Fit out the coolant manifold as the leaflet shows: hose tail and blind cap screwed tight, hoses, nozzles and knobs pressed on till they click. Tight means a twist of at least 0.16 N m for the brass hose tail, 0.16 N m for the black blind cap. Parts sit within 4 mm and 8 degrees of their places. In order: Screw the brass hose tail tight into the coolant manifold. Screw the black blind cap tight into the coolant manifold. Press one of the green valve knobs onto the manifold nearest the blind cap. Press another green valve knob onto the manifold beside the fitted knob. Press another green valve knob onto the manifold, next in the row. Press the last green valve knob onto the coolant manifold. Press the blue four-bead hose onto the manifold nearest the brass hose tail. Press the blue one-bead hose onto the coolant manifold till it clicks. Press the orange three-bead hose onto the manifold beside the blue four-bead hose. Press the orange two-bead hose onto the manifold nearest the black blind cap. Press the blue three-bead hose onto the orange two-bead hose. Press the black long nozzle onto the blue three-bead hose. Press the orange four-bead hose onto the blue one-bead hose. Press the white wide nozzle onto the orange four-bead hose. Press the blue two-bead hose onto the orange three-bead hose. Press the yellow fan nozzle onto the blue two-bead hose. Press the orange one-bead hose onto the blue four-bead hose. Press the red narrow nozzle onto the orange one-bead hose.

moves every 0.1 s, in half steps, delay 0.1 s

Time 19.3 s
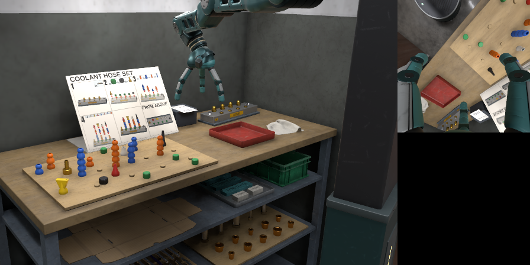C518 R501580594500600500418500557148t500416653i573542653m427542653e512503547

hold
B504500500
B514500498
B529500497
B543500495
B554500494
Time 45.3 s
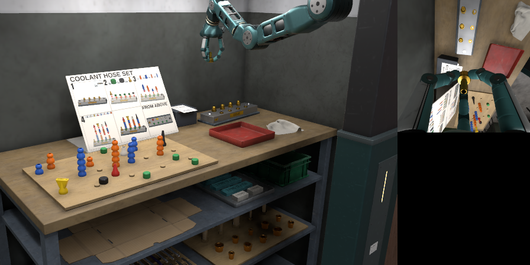C518 R513567710500600500536500407020t500483652i516509651m483510651e553537645

R500542500t501524486i466485476m536488475e500544500
R500544500t501524486i466485476m536488475e500546500
R500544500t501524486i466485476m536488475e500548500
R500546500t501524486i466485476m536488475e500548500
R500546500t501524486i466485476m536488475e500548500
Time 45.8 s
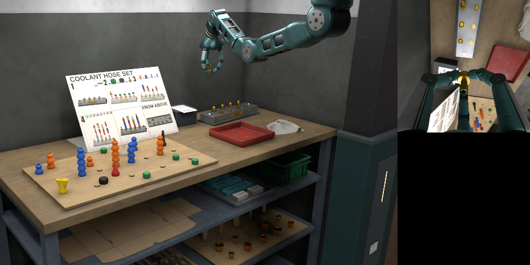C518 R513579710500600500536500407020t500483652i516509651m483510651e553550645

R500546500t501524486i466485476m536488475e500548500
R501546498t501524486i466485476m536488475e500548500
R501546498t501524486i466485476m536488475e500548500
R500546500t501524486i466485476m536488475e500546500
R500544500t501524486i466485476m536488475e500546500
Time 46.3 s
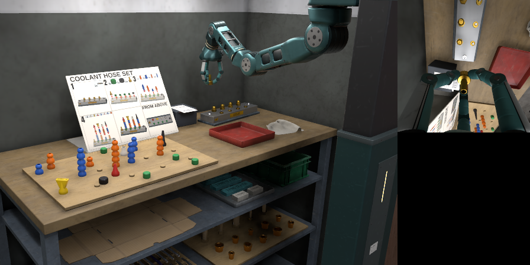C518 R513592710500600500536500407020t500483652i516509651m483510651e553562645

R500544500t501524486i466485476m536488475e500546500
R500546500t501524486i466485476m536488475e500548500
R500546500t501524486i466485476m536488475e500548500
R500546500t501524486i466485476m536488475e500548500
R500546500t501524486i466485476m536488475e500548500
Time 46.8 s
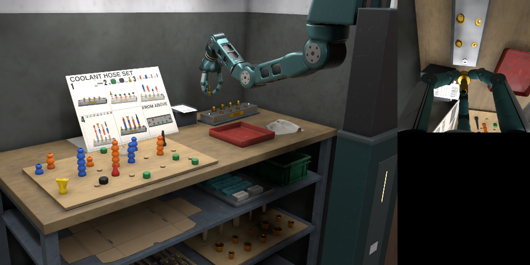C518 R513604710500600500536500407020t500483652i516509651m483510651e553574645

R500546500t501524486i466485476m536488475e500548500
R500540500t501524486i466485476m536488475e500544500
R500532500t501524486i466485476m536488475e499540502
R500524500t501524486i466485476m536488475e500528500
R501514498t501524486i466485476m536488475e500516500
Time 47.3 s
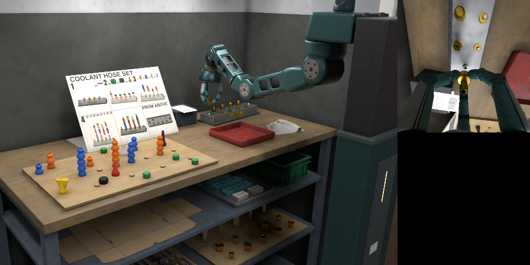C518 R513615710500600500536500407020t500483652i516509651m483510651e553586645

Rt501524486i466485476m536488475
Rt501524486i466485476m536488475
Rt501524486i466485476m536488475
Rt501524486i466485476m536488475
Rt501524486i466485476m536488475
R500506500t501524486i466485476m536488475
R503520499t501524486i466485476m536488475
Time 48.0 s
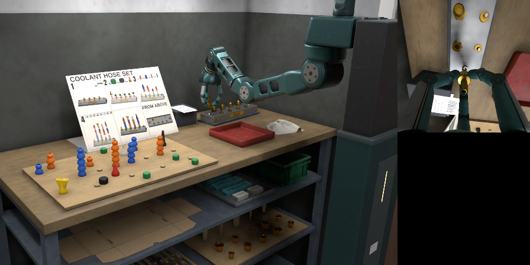C518 R513617710500600500536500407020t500483652i516509651m483510651e553588645

R504532497t501524486i466485476m536488475
R505532498t501524486i466485476m536488475
R503526499t501524486i466485476m536488475
R503520499t501524486i466485476m536488475
R500514500t501524486i466485476m536488475
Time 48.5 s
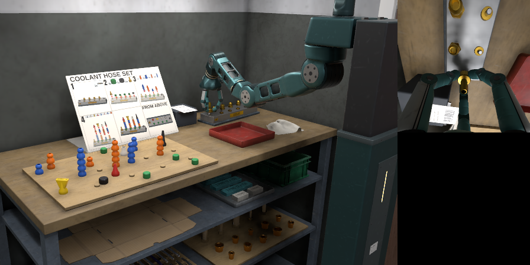C518 R514623710500600500536500407020t500483652i516509651m483510651e554592644

Rt501524486i466485476m536488475
Rt501524486i467486478m536489476
Rt501524486i466485477m536489476
Rt501524486i467486477m536489476
R501506498500506500500t501524486i466486477m536489476
R501506498500522500500t501524486i466485476m536489476
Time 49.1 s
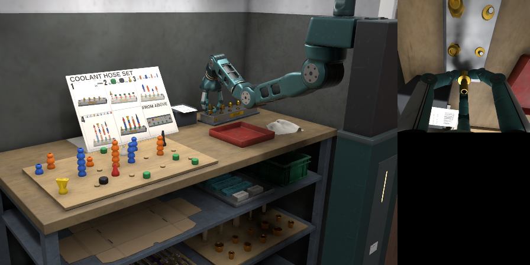C518 R514624710500600500536500407020t500483652i516509651m483510651e555593643

R501506498498542499500t501524486i465485476m536489476
R499506497498566499500t501524486i466485476m536489476
R498506499498586499500t501524486i466485476m536489476
R498506499498594499500t501524486i467486477m536489476
R498506499501588498500t501524486i467486478m536489476
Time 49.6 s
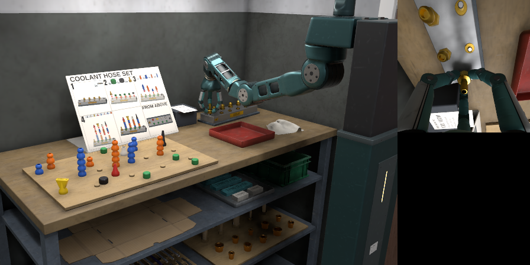C518 R514624710499600500493500400020t500483652i516509651m483510651e551589643

R498506499501570498500t501524486i467486477m536489476
R498506499501548498500t501524486i467486477m536489476
R500506500500524500500t501524486i467486478m536489476
R498504499t501524486i467486478m536489476
R498500499498502499500t501524486i467486478m536489476
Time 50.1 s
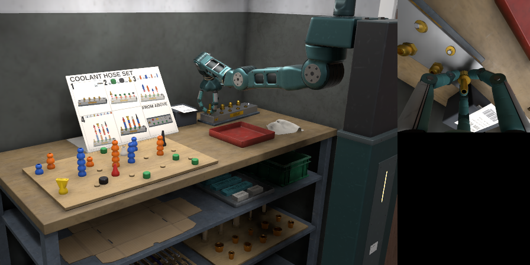C518 R514624710500600501443501418020t500483652i516509651m483510651e546575644

R497498501t501524486i466486477m536489476
Rt501524486i465485475m536489476
Rt501524486i466485476m536489476
R498498499t501524486i466485476m536489476
Rt501524486i466485476m536489476
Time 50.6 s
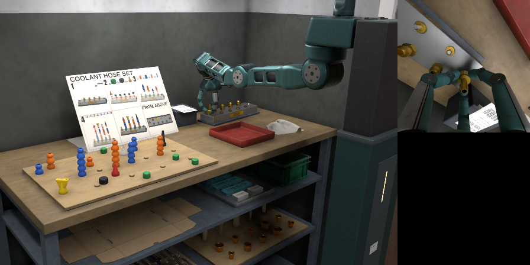C518 R514624710500600500443500418020t500483652i516509651m483510651e545573644

Rt501524486i465485475m536489476
Rt501515492i477490487m524493487
R498500499500498500500t500503499i496498499m504499499
R498500499500496500500t500499500i501500500m499500500
R498502499500494500500t500499500i501501500m499501500
R498502499500490500500t500499499i501501499m499501499
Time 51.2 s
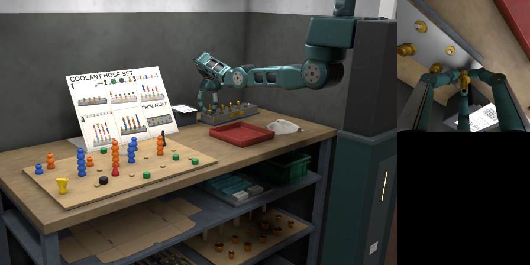C518 R514624710500600500444500417023t500481652i517510652m482510652e546574644

R500502500500478500500t500498499i501501499m498501499
R500502500499458502500t500497500i503502500m497502500
R500500500500434500500t500497500m498501501
R502500501500418500500i501501500m500500501
R502500501500412500500t500498500i501500500
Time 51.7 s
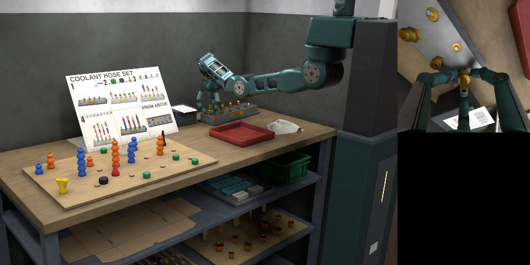C518 R514624710500600500471500404030t500477652i520512652m479512651e548584643

R502500501500418500500t500498500m500500501
R502500501500434500500i501501501m499501501
R500500500500456500500
R500500500500478500500m499501500
hold
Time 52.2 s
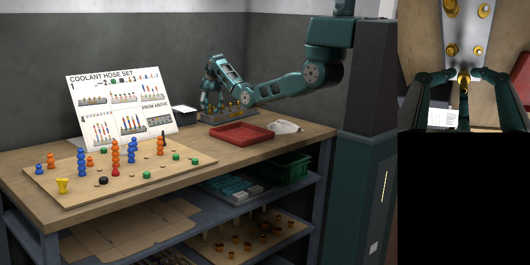C518 R514624710501600500533500406033t500474652i522513652m479512652e554593643

hold
hold
R501500498499502502500t500503500i496498500m504498500
R503500499499504502500t500504500
R503500499500506500500i496497500m504498500
R501500498500506500500t500504501i495497500m504498500
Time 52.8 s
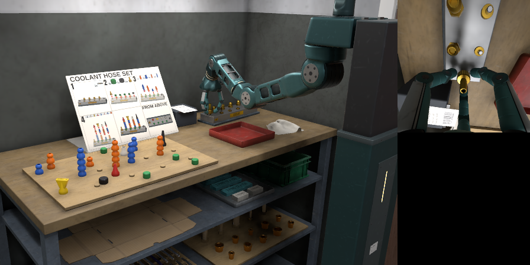C518 R514624710500600500535500406029t500477652i520511653m480511652e555593643

R498500499500504500500t500504501m501500500
R500500500500506500500t500499500i495497500
R500500500500518500500t500506497i493496496m508496496
R500500500500536500500t500517491i480488487m522487487
R498500499498558499500t500522489i476486483m527485483
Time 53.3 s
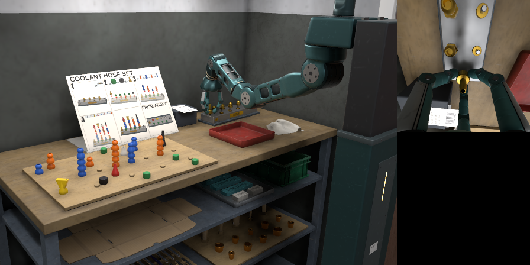C518 R514624709500600500528500404024t500478653i516509653m482511653e554593643

R498498499498576499500m525485484
R500498500501586498500t500521489i475486483m526485483
R500498500501586498500t500523488i473485481m528484481
R500498500501572498500t500525486i470483478m531482478
R500498500500552500500t500527484i468482475m533481475
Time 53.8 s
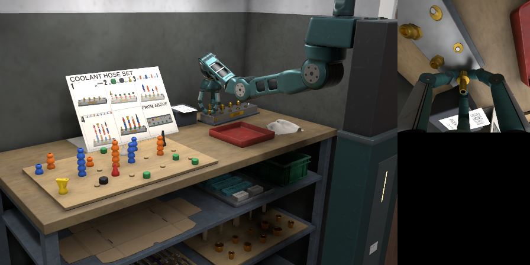C518 R514624709500600499464499407021t500480652i515509652m483510652e548583643

R502498501500528500500
hold
Rt500526485
hold
Rt500520489i475486483m526485483
R500498500500498500500t500507497i491495496m510494496
R500498500500496500500t500499500i501500500m499500500
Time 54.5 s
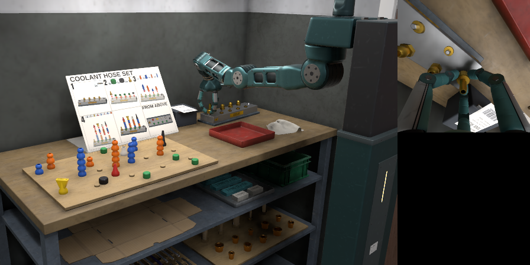C518 R514624709500600499443499418020t500481651i515509652m483510652e546574644

R500498500500494500500t500499500
R502500501500492500500t500499500i501501500m499501500
R500500500500482500500t500498499i501501499m499501499
R500500500500466500500t500496499i502501499m498501499
R500500500500442500500t500497500i502501499m498501499
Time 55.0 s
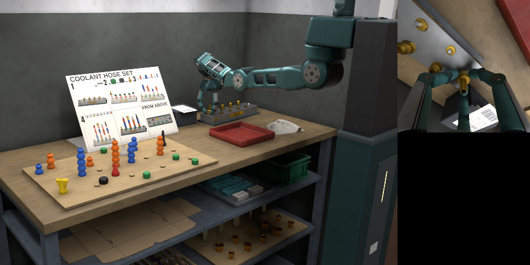C518 R514624709500600499449499414026t500478652i518510652m481511652e546577644

R500502500500422500500t500499500m498501500
R501502498500412500500t500500501i503502501
R501500498502414501500t500500501i503502501m499501501
R502500501502430501500t500499501
R502500501500448500500
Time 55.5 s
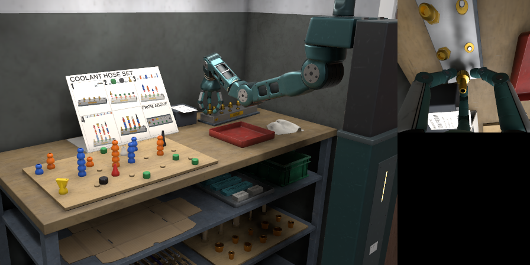C518 R514624709501600500512500401032t500476652i521512652m479512652e552591642

R502500501499470502500t500499500
R500500500
hold
hold
R500500500500502500500t500503500i498499500m502499500
R500500500500504500500t500505500i496498500m504498500
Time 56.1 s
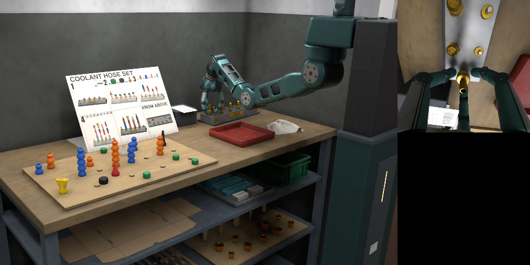C518 R514624709500600500536500407034t500474652i522513652m478513652e555593643

R500500500500506500500m504498500
R498500499500506500500t500505500i496497500m504498500
R498500499500506500500t500499500i496497500m504497500
R500500500500508500500t500499500i496497500m501500500
R500500500500518500500t500511495i487493493m513493493
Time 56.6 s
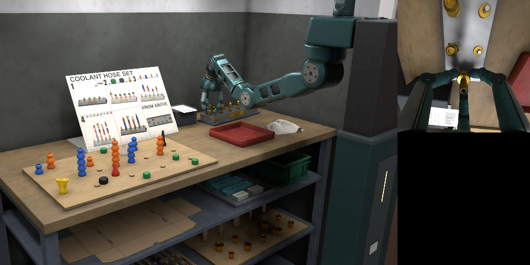C518 R514624710500600500532500405025t500479653i518510653m482511653e554593643

R500500500500534500500t500522489i475486483m525486483
R498500499501556498500t500526487i471483479m530483479
R498498499501576498500t500521489i475486483m526485483
R498498499500586500500t500523488i473485481m529483480
R498498499500586500500t500526485i470483477m532482476
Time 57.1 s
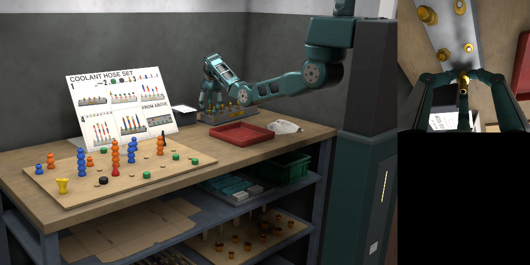C518 R514624709500600500494500400021t500481652i515509652m483510652e551589642

R500498500501570498500t500527485i469482476m533481475
R500498500501552498500
R500498500500528500500
R500498500500510500500
hold
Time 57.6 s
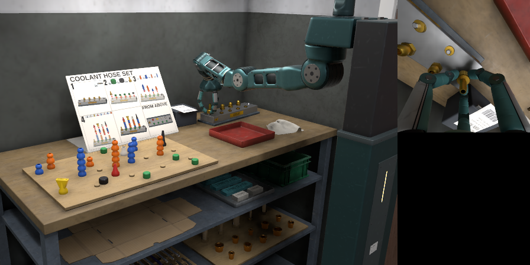C518 R514624709500600500443500418021t500481652i515509652m483510652e546575644

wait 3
R500496500
hold
hold
Rt500514493i482490490m518490490
R500496500500498500500t500499500i499500500m501500500
R500496500500496500500i501500500m499500500
R500498500500492500500t500499500i501501500m499501500
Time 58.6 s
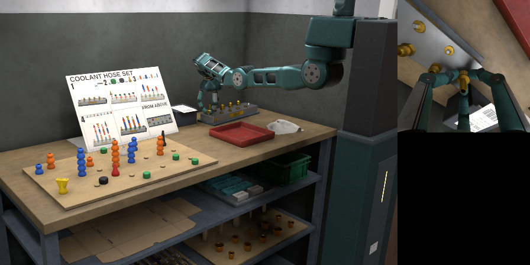C518 R514624709500600500443500418022t500480652i516509652m483510652e545574644

R500498500500480500500t500499499i501500499m499501499
R500500500500464500500t500498499i501501499m498501499
R500502500500442500500t500496500i502501499m497502500
R502502501500424500500t500498500m498501500
R503500499498414499500
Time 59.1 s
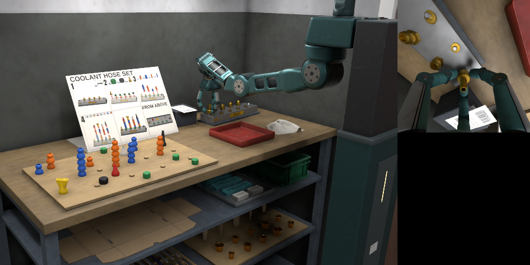C518 R514624710500600501466501406029t500477651i519511652m480511652e548583643

R501500498497414501500i502501500m499501500
R500500500499428502500t500499501i502501501
R502500501502448501500i502501501
R502500501500472500500m499501501
R500502500500490500500t500499500
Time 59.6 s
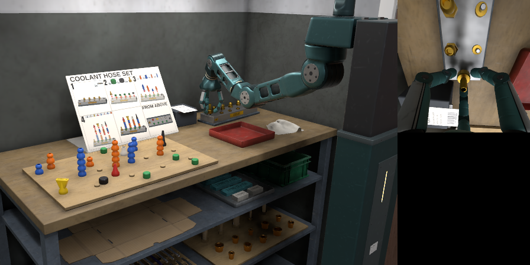C518 R514624710500600501531500405033t500475652i521512652m478512652e554593643

hold
hold
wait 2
R501500498
hold
hold
